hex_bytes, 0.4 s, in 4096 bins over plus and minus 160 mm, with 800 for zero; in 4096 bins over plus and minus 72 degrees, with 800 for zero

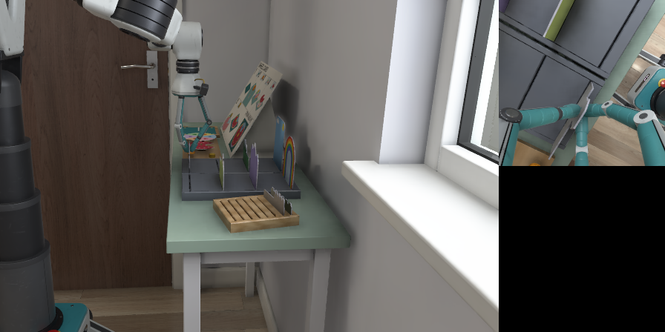R -154 354 1286, 0 100 0, -99 0 -12, 0, tips 0 -8 199, 5 2 199, -3 2 199. Camera 1234, 1 30 95, 100 -3 0

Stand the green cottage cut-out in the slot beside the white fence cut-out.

90F7815D280580CACAD5D8008287EA7CB7E07DE8317E47DF
